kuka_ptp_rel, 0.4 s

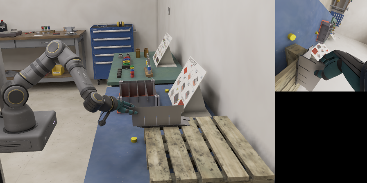R joints -25 47 -58 109 -60 -85 -21, 581 -44 959, 90 0 -43, 0 100 0, 12, tips 13 27 105, 20 52 105, 5 52 105. Torso joints 532. Base. Camera 556 -1207 1444, 3 95 -32, 100 -4 -3

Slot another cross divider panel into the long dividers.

PTP_REL {A1 7.66, A2 8.27, A3 0.78, A4 -26.45, A5 -14.49, A6 -0.41, A7 31.87}
